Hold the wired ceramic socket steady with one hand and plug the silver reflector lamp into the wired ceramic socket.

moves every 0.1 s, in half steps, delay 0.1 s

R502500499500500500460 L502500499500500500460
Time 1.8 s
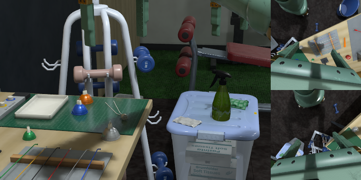C519 R566550521500600500425500434110e624498565 L496537437500600500425500434110e535510492

R496502500497504502460 L500512512499496498460
R486506504490512504470 L495530531497490495460
R476510507484518505500 L489548551496486490460
R470514509478522506500 L488564564495482489465
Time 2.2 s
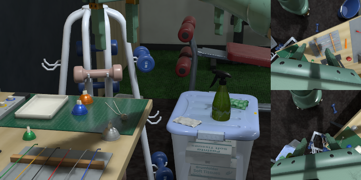C519 R564551521498600496421496438066e624499566 L495541441503600499428501431051e536514493

R467516508476526507500 L487570571495480489500
R466516509476526507500 L488572573494480487500e526560515
R466514509477526509500 L488572573494480487500e526546512
R466514509477526509500 L489574570495478489500e522538510
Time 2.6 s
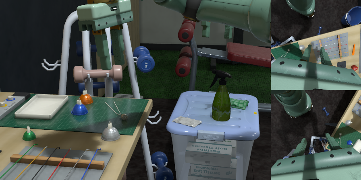C519 R557554523491598480412483455066e624508570 L492556457512599495439504421030e541527497

R466516509477526509500 L489576570495478489500e518532506
R466516509476528507500 L487576571495480489500e511532503
R466514509476528507500 L488576568495480489500e503532498
R465514512477526509500 L489576566495480489500e497532495
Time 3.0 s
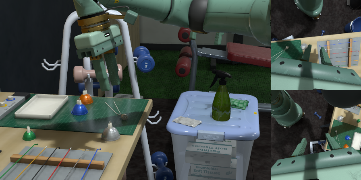C519 R550558525480592466407472477066e626518573 L489572472522597493452505412030e544535498

R464512510477526509500 L488576568496480490500e492532491
R466514509476526507500 L488576568496480490500e485530488
R464512510476526507500 L491566557496484490500e484526486
R465514512477526509500 L493548542499488494500e484520486
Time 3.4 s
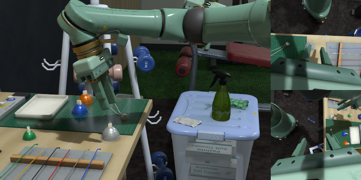C519 R542561528468584456406465501066e627528575 L487588486531595493465504406030e542542497

R471510511481522507500 L495526526501492497500e490512492
R478506506485518507500 L497508511e496504498
R486504504493510504500
R494500501497504502500 L499498498
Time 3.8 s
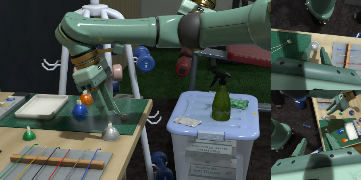C519 R536563530457576451410462520066e628536575 L486593491534594493470504405030e540545495

hold
R502500499
hold
hold
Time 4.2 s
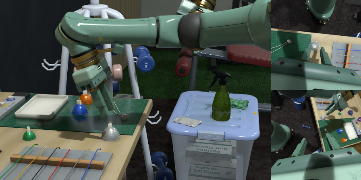C519 R535563530457576451410462521066e628536575 L485593491533594494469505405030e540545495

R502498499
R502496496 L500496500
hold
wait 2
L500510500
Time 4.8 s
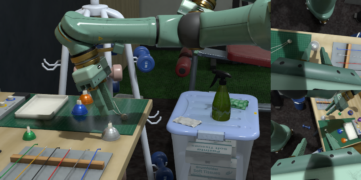C519 R536563530457576451410462521066e628536575 L485593491533594494469505405030e540544495

L501522502
L499530503
L499530503503498501500
L503526501
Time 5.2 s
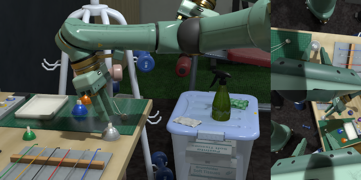C519 R536563530457576451410462520066e628536575 L485598491533594494470505405030e540548494

L504522500
L504516500
L502510499
hold
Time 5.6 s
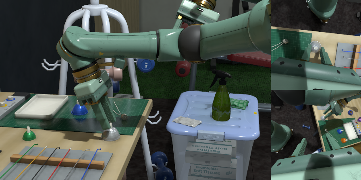C519 R536563530457576451410462520066e628536575 L486602492533594495470505405030e540552493

hold
hold
L500498500500500500470
hold
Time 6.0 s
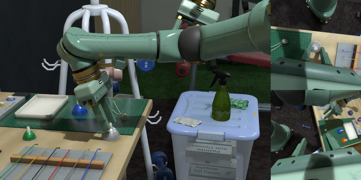C519 R536563530457576451410462520066e628536575 L486603491533594495470505405028e540552492

hold
R500500500
L502506499
hold
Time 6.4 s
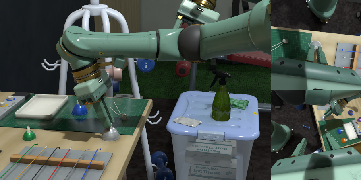C519 R536563530457576451410462520066e628536575 L485602491533594495470505405012e540552492

hold
R490502504494508501500 L503490501500502500500
R479506508487516506500 L503474505502504499500
R468512513481522507500 L506462525506514499500
R464514515476526507500 L508454544511524498500
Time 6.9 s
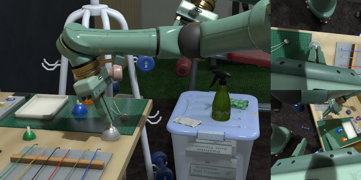C519 R533563531453573450412461527066e629539574 L486599492533594495469506405005e540550493

R462512514475528508500 L508452556515532498500
R462512514477530509500 L508456559515534498500
R460514515477530509500 L509460560514534496500
R461514517476528510500 L509462560517534497500
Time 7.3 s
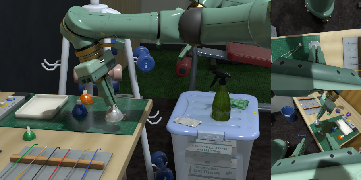C519 R525566534439561449422464550066e629548573 L487590503534594496450515415005e541541496

R461514517475528508500 L509462558517534497500
R461512517475530508500 L509462558517532497500
R461512517476530510500 L509462558517532497500
R457516514476528510500 L508462559517532497500
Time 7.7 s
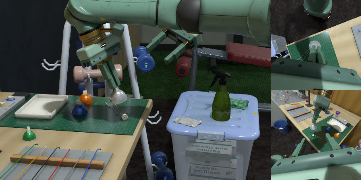C519 R517569538426548453436471571066e629556569 L489583515535594498431525432005e539534496

R445522506479526508500 L508462559517534497500
R436526495483522506500 L508466556515532498500
R443520488 L507472545512524497500
R458514486497504502500 L505480532510516496500
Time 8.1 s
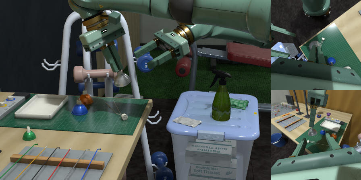C519 R505573540416537461452480585066e624563562 L490575528537593499417532454005e534528494

R479506489 L504488514506508499500
R495502496 L502496503
hold
hold
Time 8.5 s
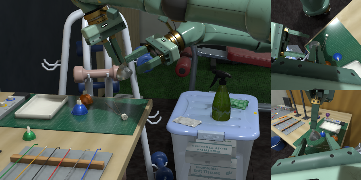C519 R500575538415535462453482587066e619564557 L491572532538593500414535462005e530527491

hold
hold
R494512494503502498500
R485524488504504495500
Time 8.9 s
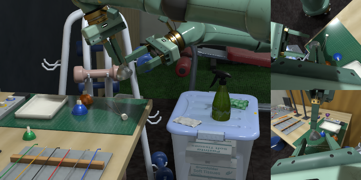C519 R500576538415535462453481587066e619564557 L491572532538593500415535462005e530527491

R478526483
R473520483501502497500
R477514489
R484508493
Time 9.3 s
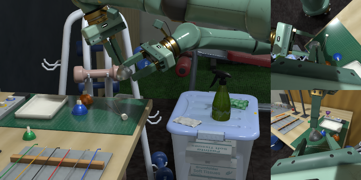C519 R495581535415538464455481587066e615564553 L491572532538593500415535462005e530527491

R493502497
hold
hold
hold
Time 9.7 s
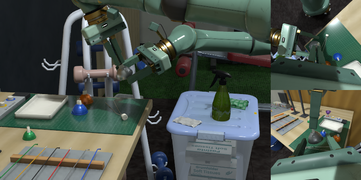C519 R493582534415538464455481587066e613563551 L491572532538593500415535462005e530527491

R501498497500500500460
R501498497500500500460
R502498499500500500460
R502498499500500500490
R502498499500500500490
R502498499500500500490
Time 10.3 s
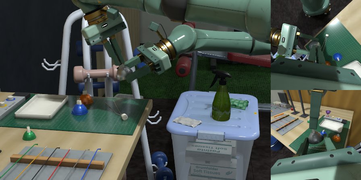C519 R493582534415539464455482587049e613563551 L491572532538593500415535462005e530527491

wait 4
L500498500500500500515
hold
hold
R500500500 L502498499
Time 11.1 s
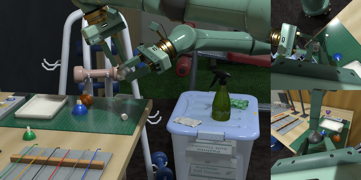C519 R493582534415539464455482587049e613563551 L491572532538592500415535462020e530527491

L500490496
L495478491
L493490485500502507500
L500524477502500518500
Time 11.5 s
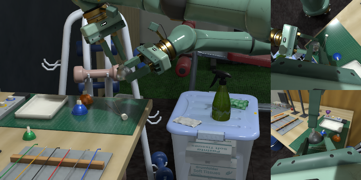C519 R493582534415539464455482587049e613563551 L490571531538592500415535462020e530525491

R504498500 L507552472500500523510
R514496501498502501500 L508550474499500522500
R521490499494502501500 L508546479498500515500e541580510
R525500499492502498500 L508538486498500513500e523600495
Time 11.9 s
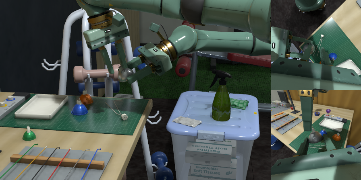C519 R494582534415539464455482587049e614563552 L491577527526597501411524462030e544531499

R525502499491502496500 L509536492500502512500e520588490
R532504499489502497500 L508540490501502513500e520578487
R558502499481502495500 L510556482500500519500e530594477
R582504497472504493500 L513574476501500525500e539612464
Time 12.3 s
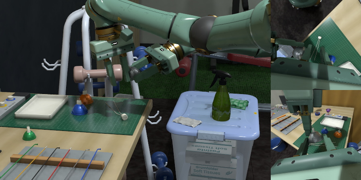C519 R500582534415538463457488589049e619566555 L492586524516599501409515462030e549550497

R582504492467506492500e575544520 L514568480502500522500e534602460
R567504483466506490500e560542506 L509548485500500516500e521570466
R547506474466506490500e543534497 L504524491e509536480
R536506471466506490500e531530490 Le502512492
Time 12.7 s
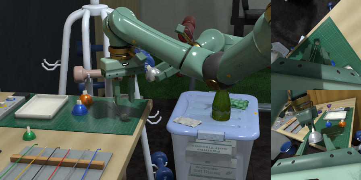C519 R516583533415534459460511591049e634575560 L494599520500600501408501462030e556569490

R527506467466506490500 L500500500500500500500
R520506464464506491500
R513506459464508491500 L501500497
R508504460466508490500
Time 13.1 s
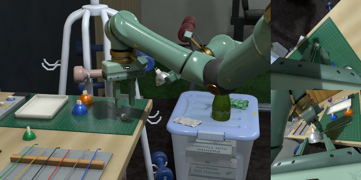C519 R522585526416529455466536587049e640581557 L494600520499600501408500462030e555571489

R508504460466506490500
R505504459466506490500
R505504459466508490500
R505504462469508491500
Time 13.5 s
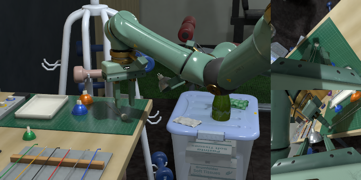C519 R523586518415524452474560576049e641587550 L494600520499600501408500462030e556571489

R505504466475506494500
R503504477481504495500
R503500489
hold
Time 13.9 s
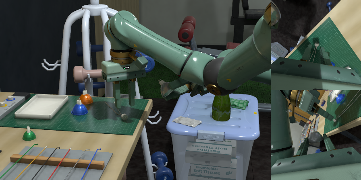C519 R524587512414519452481574564049e642592544 L494600520500600501408500462030e556571489

hold
hold
L497510502
L496520505
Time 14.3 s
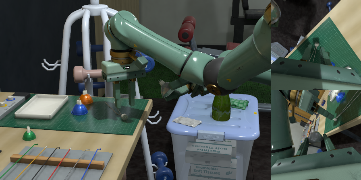C519 R524587511414519452481575563049e642592543 L494600520499600501408500462030e556571489

L495528503499502498500
L495528503
L497526502
L500520500500500500500
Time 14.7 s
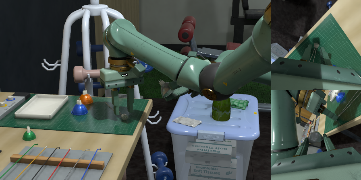C519 R524587511414519452481575563049e642592543 L493606521500600500407500463030e553573486

L502514499
L502510499
hold
L500500500
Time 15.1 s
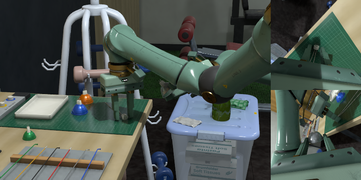C519 R524587511414519452481575563049e642592543 L493609521500600500407500463030e552575485

hold
L500498500500500500470
hold
hold
hold
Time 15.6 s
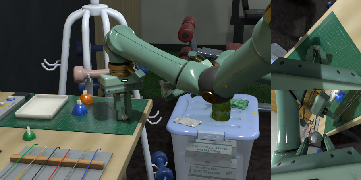C519 R524587511414519452481575563049e642592543 L492609521500600500407500463016e552575485

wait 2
R485500502493504500500 L502480499
R467502504485508498500 L499460503501500502500
R455504507476512496500 L496440517508496502500
R449504508475514497500 L491428531517492501500
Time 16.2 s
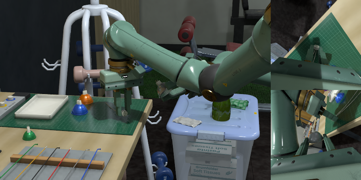C519 R521587512413517453483579559049e640592541 L492605521500600501407500462016e553573486

R444502511475516497500 L488424545525488503500
R442504509474516495500 L486430553530488503500
R444504511471516494500 L486444546527490502500
R444504511472516496500 L489460532520492502500
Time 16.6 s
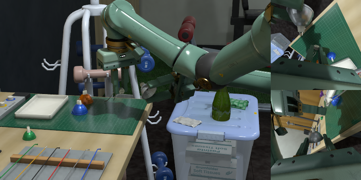C519 R509588514409511459491589544049e631591534 L490590530497599517410505456016e550567489

R444502516475516497500 L496480517511496503500
R449500520479514496500
R467498518486508497500
R483496515
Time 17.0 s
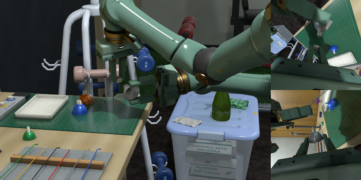C519 R497589517406506467497596527049e621588527 L489585535495597526412508454016e549565490

R495494510500502500500
hold
hold
hold
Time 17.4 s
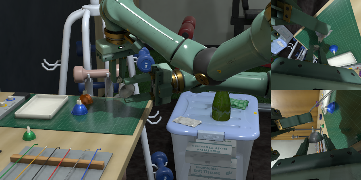C519 R495588519405506469498597525049e619586527 L489585535495597526412508454016e549565490

R501498509498502504500
R500496516496504505500
R501496513496504505500
R501496506
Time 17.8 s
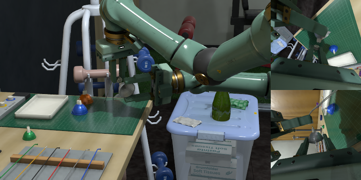C519 R495588521405504470496597523049e619586527 L489585535495597526412508454016e549565490

R501496502500500500500
hold
R500498500
hold
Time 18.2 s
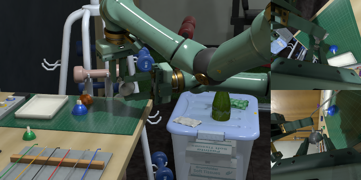C519 R495588522405503470496597522049e619586527 L489585535495597526412508454016e549565490

hold
hold
R502498499500498500500
R499496498
R498496501501498502500
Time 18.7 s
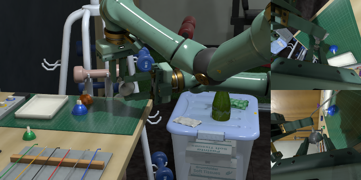C519 R495587522405503469496597522049e619586527 L489585535495597526412508454016e549565490

R499498503
R499498503
R499498503
R499498503
hold
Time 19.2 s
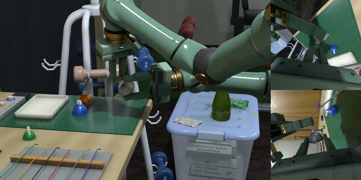C519 R494587522405502469495597523049e619586527 L489585535495596526412508454016e549565490

hold
R501500502507500500500
R503504501513500502500
hold
R501500502
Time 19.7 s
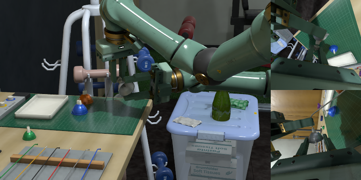C519 R495588522405503469494596528049e619585528 L489585535495597526412508454016e549565490

R499498503
hold
R499498503
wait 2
R498496504500502500500
R495496508 L501498497499498498500
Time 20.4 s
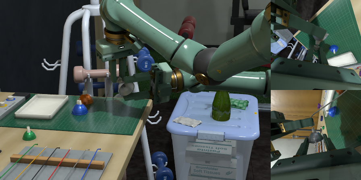C519 R494588523405503468494596528049e619585528 L489585535495596526412508454016e549565490

R495496510501504502500
R496496512500502500500 L501500497496500498500
R498496513501494497500
R499496514500490496500
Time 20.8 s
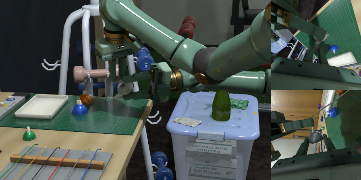C519 R494587523405503469494596529049e618585528 L488585535496597526412508454016e549565490

R498496513499500498500 L504502495
R494496509499514503500
R490496506500524507500
R490496506498524508500
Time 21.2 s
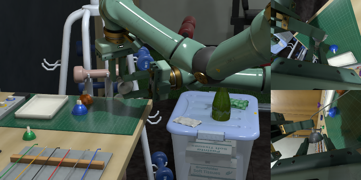C519 R494587524406504467494596529049e617584529 L488585535496597525412508454016e549565490

R495496508499510503500e500500500
R502496511501492497500e497486530
R505496511501482494500
R505498511501484494500
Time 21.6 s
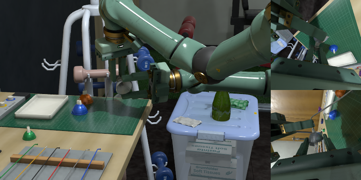C519 R493587524404502472494596529049e618584528 L489585535496597526412508454016e549565490

R500498507501498497500
R494498506499510503500
R494496506498512504500
R495496508498508501500
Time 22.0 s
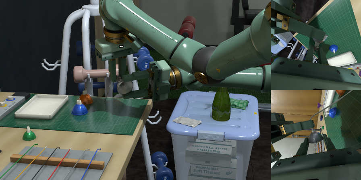C519 R494587524406504467494596529049e617583531 L488585535496597525412508454016e549565490

R498496508500506500500
hold
hold
hold
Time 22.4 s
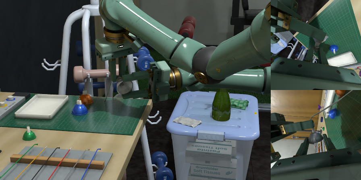C519 R493587524405504469494596529049e618584530 L489585535496597525412508454016e549565490

R500500512506492501500
R501500513511486503500
R498500513508494505500
R494498509504510507500
